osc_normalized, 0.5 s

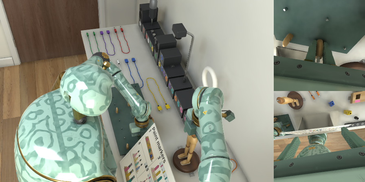R 411 -131 455, 0 0 -100, 0 -100 0, 110. L 366 188 27, -2 -26 -97, 100 -7 0, 17. Base. Camera 1 -618 1322, 26 64 -72, 94 -33 4

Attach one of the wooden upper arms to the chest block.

[0.000, 0.000, 0.000, 0.000, 0.000, 0.000, -1.00, 0.034, 0.016, 0.181, 0.061, -0.008, -0.001, 1.00, 0.000, 0.000, 0.000]
